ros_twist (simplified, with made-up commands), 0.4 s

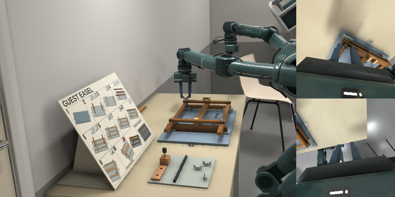R 361 -313 975, 0 -1 -100, -1 -100 1, 30. L 564 -66 870, 1 0 -100, -97 -25 0, 29. Base. Camera 214 1632 1323, 30 -92 -26, -95 -29 -6

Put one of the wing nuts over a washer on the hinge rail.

right_twist: {linear: {x: 0.000, y: 0.000, z: 0.000}, angular: {x: 0.00, y: 0.00, z: 0.00}}
right_gripper: {position: 0.030}
left_twist: {linear: {x: -0.001, y: 0.000, z: 0.001}, angular: {x: 0.00, y: 0.00, z: 0.00}}
left_gripper: {position: 0.044}
cmd_vel: {linear: {x: 0.000, y: 0.000}, angular: {z: 0.000}}
